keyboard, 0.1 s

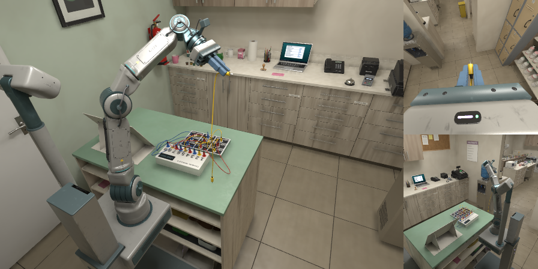R 62 307 801, 67 57 -48, -58 0 -81, 11. Base. Camera 996, -3 58 81, 100 6 0

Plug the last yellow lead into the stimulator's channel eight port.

> x11
